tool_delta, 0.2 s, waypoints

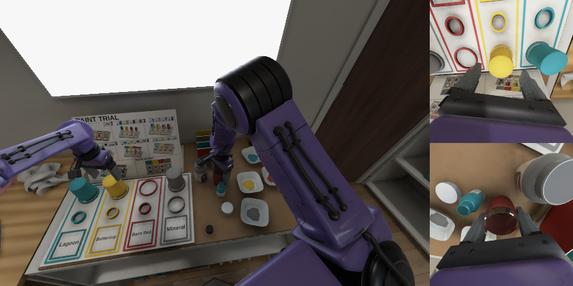R 25 607 421, 0 100 0, -62 0 79, 63. L -414 540 368, 0 100 0, -99 0 12, 83. Base. Camera 684, 0 70 71, 100 0 0

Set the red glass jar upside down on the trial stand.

R500500494500500500490 L500495499504500500500
